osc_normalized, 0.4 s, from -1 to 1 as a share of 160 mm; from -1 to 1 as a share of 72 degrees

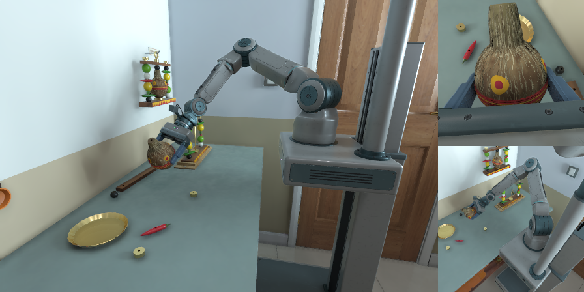R 577 162 176, 35 66 -67, 93 -31 18, 91. Base. Camera 229 862 434, 20 -94 -28, -98 -21 1

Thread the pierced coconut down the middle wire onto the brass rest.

[-0.172, -0.561, 0.156, 0.203, -0.024, -0.086, -0.46, 0.000, 0.000, 0.000]
